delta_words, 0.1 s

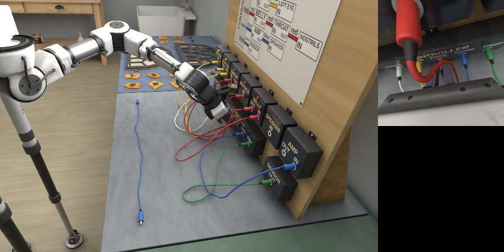R 180 514 746, 63 77 13, 19 0 -98, 11. Base. Camera 574, 3 58 81, 100 -5 0

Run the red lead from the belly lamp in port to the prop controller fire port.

R right 11 away 3 tipright 1 close 11 B500500500
